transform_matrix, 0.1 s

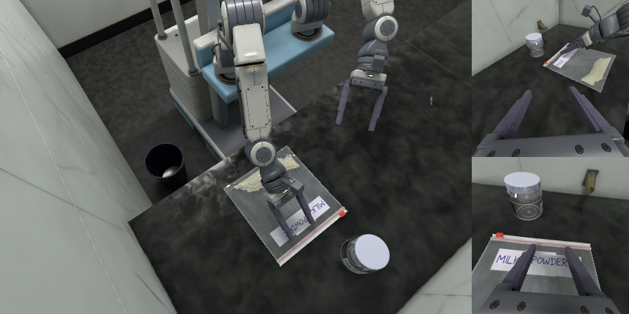R 862 -378 878, 77 1 -64, 1 -100 0, 60. L 740 -91 969, 52 -62 -59, -77 -64 0, 78. Camera 885 -594 1612, -36 25 -90, 59 81 -1
right matrix: 0.640 0.011 0.768 0.862 0.008 -1.000 0.008 -0.378 0.768 0.001 -0.640 0.878; gripper: 0.060
left matrix: 0.373 -0.766 0.524 0.740 -0.451 -0.643 -0.619 -0.091 0.811 -0.005 -0.585 0.969; gripper: 0.078

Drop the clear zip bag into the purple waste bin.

right matrix: 0.640 0.011 0.768 0.862 0.008 -1.000 0.008 -0.377 0.768 0.001 -0.640 0.877
left matrix: 0.373 -0.766 0.523 0.740 -0.451 -0.642 -0.620 -0.091 0.811 -0.005 -0.585 0.968
